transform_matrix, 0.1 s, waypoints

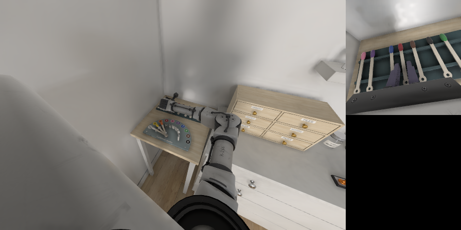R 808 420 835, 71 14 -69, 19 -98 0, 19. Camera 237 47 1418, 59 41 -70, 57 -82 0
matrix: 0.677 0.190 0.711 0.808 0.130 -0.982 0.138 0.420 0.724 -0.001 -0.690 0.835; gripper: 0.019

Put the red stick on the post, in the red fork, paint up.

matrix: 0.677 0.203 0.708 0.809 0.142 -0.979 0.145 0.420 0.722 0.002 -0.691 0.831
